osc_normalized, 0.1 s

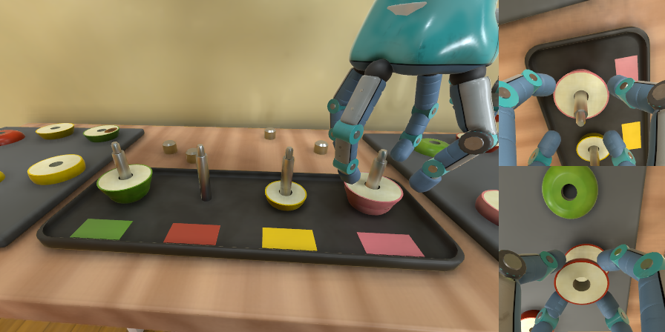R 456 -346 70, -1 0 -100, 65 -76 0, 39, tips 0 -26 123, 25 0 123, 0 26 123, -26 0 123. L 338 -126 60, -1 -1 -100, -88 -48 1, 58, tips 0 36 123, 36 0 123, 0 -36 123, -35 0 123. Base. Head -2 30. Camera 168 -3 153, 86 -3 -50, -3 -100 0

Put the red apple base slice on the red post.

[-0.030, 0.101, 0.011, 0.000, 0.000, 0.000, 0.62, 0.000, 0.000, 0.000, 0.000, 0.000, 0.000, 0.000, 0.000, 0.000, 0.000, 0.000, 0.000, 0.050, 0.099, 0.056, 0.000, 0.000, 0.000, 0.05, 0.000, 0.000, 0.000, 0.000, 0.000, 0.000, 0.000, 0.000, 0.000, 0.000, 0.000, 0.000, 0.000, 0.000, 0.000, 0.000, 0.000]
